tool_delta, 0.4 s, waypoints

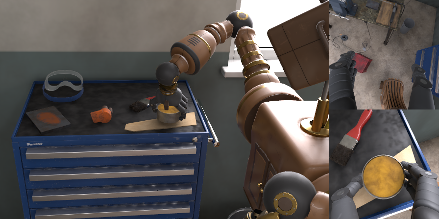R 51 696 1264, 8 86 51, 99 -1 -14, 83, tips 0 -52 145, 23 45 147, 0 49 147, -23 45 147. L 84 578 412, -50 86 -10, -31 -7 95, 126, tips 0 76 145, 23 -74 147, 0 -74 147, -23 -74 147. Camera 744, 2 48 88, 100 -5 0

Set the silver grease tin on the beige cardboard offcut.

R487504506500500500485t500526498i500485499m500484500r500489500 L500500500
